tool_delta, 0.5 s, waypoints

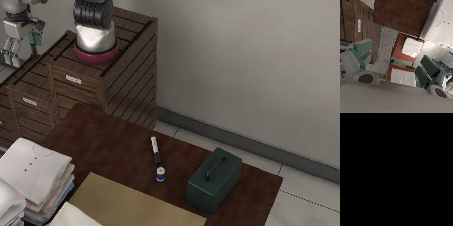R -445 1062 1360, 0 100 0, -43 0 -90, 112. Camera 1419, 2 70 72, 100 -3 0

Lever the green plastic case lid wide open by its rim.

R525493506497496496500
